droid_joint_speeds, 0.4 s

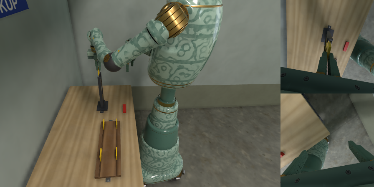R joints 7 -2 12 92 135 121 127, 374 -293 946, 0 0 -100, 0 -100 0, 110. L joints 47 8 -51 78 87 -129 28, 469 62 1085, 1 -1 -100, -92 -39 0, 5. Torso joints 568. Base. Camera -42 914 1574, 20 -79 -58, -96 -28 5

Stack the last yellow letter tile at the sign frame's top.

[0.00, 0.00, 0.00, -0.01, 0.00, 0.00, 0.00, 0.00, -0.08, -0.03, -0.02, -0.15, -0.24, 0.26, -0.24, 1.00, 0.000, 0.000, 0.000, 0.000]
